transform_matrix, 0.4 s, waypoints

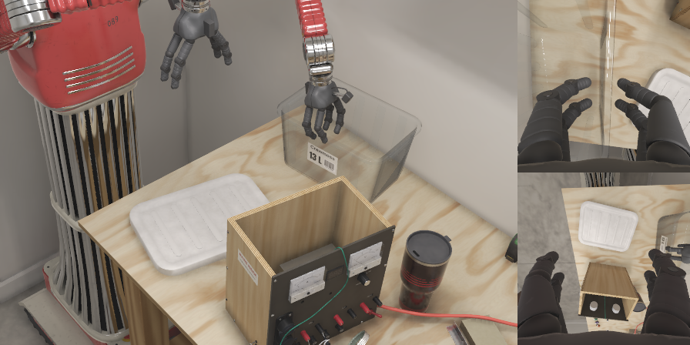R 470 33 1398, 0 0 -100, 0 100 0, 126, tips 18 -74 147, 18 74 147, -18 74 147, -18 -74 147. L 561 385 1101, 21 3 -98, 14 -99 0, 37, tips 18 27 146, 18 -26 147, -18 -26 147, -18 26 146. Camera 1563 -811 2309, -54 52 -66, 67 75 4
right matrix: -1.000 0.001 0.000 0.470 0.001 1.000 0.000 0.033 0.000 0.000 -1.000 1.398; gripper: 0.126; thumb: 0.018 -0.074 0.147; index: 0.018 0.074 0.147; middle: -0.018 0.074 0.147; ring: -0.018 -0.074 0.147
left matrix: 0.969 0.139 0.205 0.561 0.136 -0.990 0.026 0.385 0.207 0.002 -0.978 1.101; gripper: 0.037; thumb: 0.018 0.027 0.146; index: 0.018 -0.026 0.147; middle: -0.018 -0.026 0.147; ring: -0.018 0.026 0.146

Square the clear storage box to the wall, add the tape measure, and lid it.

right matrix: -1.000 0.001 0.000 0.470 0.001 1.000 0.000 0.033 0.000 0.000 -1.000 1.399
left matrix: 0.969 0.138 0.206 0.563 0.136 -0.990 0.027 0.386 0.208 0.002 -0.978 1.063; gripper: 0.038; thumb: 0.018 0.027 0.147; index: 0.018 -0.027 0.147; middle: -0.018 -0.027 0.147; ring: -0.018 0.027 0.146
